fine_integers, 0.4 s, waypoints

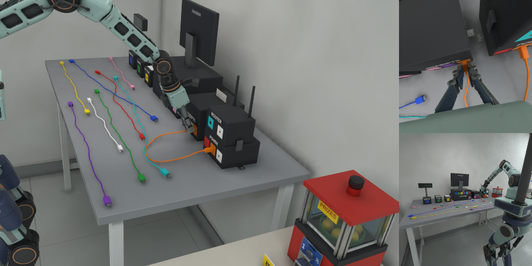R 699 -175 907, 43 5 -90, 2 -100 -5, 14. Base. Camera 154 -1349 1547, 40 79 -46, 91 -41 8
69902,-17525,90663,-30155,-116,-6785,1359,0,0,0

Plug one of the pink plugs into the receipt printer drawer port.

69559,-17520,90795,-30165,-122,-6730,2610,-19,1,-2
